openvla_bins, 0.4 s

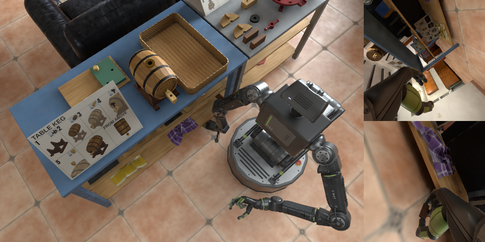R 230 64 2163, 17 17 97, -92 -33 22, 22, tips 16 21 107, 17 72 108, 6 44 67, -10 42 59, -22 41 54. L 287 490 1465, -78 59 -22, 63 70 -35, 50, tips 15 -14 125, 23 -79 125, 6 -79 125, -10 -40 66, -22 -39 60. Base. Camera 2035, -4 -41 -91

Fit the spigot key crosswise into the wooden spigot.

128 124 118 128 128 128 51 128 128 128 128 128 128 128 128 128 128 128 128 129 127 128 128 128 128 128 128 128 132 128 128 128 128 128 128 128 128 128 128 128 128 128 128 128 128 128 128
